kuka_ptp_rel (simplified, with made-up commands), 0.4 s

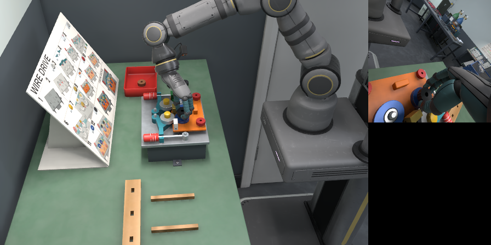R joints 20 29 20 86 22 85 -124, 448 45 938, 0 -1 -100, -45 89 0, 21, tips 11 21 104, 21 55 105, 5 55 104. Torso joints 485. Base. Camera 507 832 1583, -6 -75 -66, -100 8 0

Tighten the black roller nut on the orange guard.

PTP_REL {A1 0.15, A2 -18.65, A3 -2.70, A4 23.71, A5 14.42, A6 -31.23, A7 29.58}
GRIP(6.4)
SET_thumb({thumb_x 0.3, thumb_y 1.0, thumb_z -0.1})
SET_index({index_x 0.1, index_y -1.3, index_z 0.7})
SET_middle({middle_x 0.1, middle_y -1.1, middle_z 0.3})
